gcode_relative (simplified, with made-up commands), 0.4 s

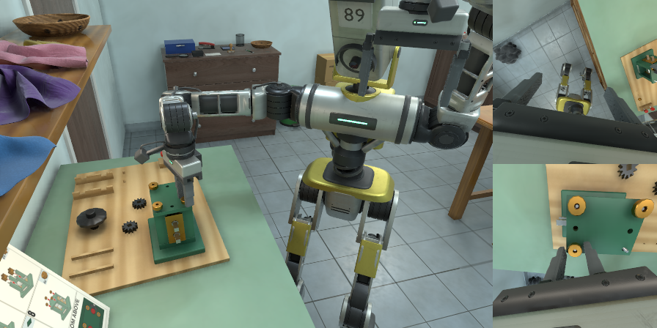R 415 -327 991, 0 0 -100, -53 -85 0, 32. L 392 95 1305, 0 0 -100, 0 -100 0, 110. Base. Camera 969 80 1486, -78 -35 -51, -40 91 0

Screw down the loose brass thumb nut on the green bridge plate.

T1 G91 G1 X0.1 Y-0.3 Z-0.2 A-0.1 B0.5 C25.7 S0.0
